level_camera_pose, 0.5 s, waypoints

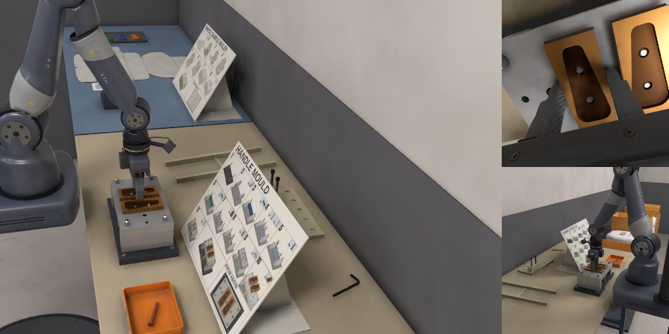R -243 793 1228, 0 100 0, 33 0 -95, 46. Base. Camera 899, 4 49 87, 100 -7 0
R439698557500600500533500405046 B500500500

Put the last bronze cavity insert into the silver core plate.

R439699557500600501532501405061
